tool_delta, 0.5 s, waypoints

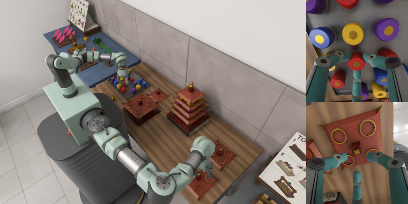R 175 1024 451, 0 100 1, -99 0 11, 46, tips 0 -31 146, 27 15 146, -26 15 146. L -292 1082 1233, 0 100 1, 48 0 87, 30, tips 0 22 145, 20 -11 146, -20 -12 146. Base. Camera 1118, -4 73 68, 100 6 0

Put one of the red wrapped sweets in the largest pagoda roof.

R512489507500501501501t500500500i500500500m500499500 L500500500500500500485t500484493i478512488m521512488 B500500500
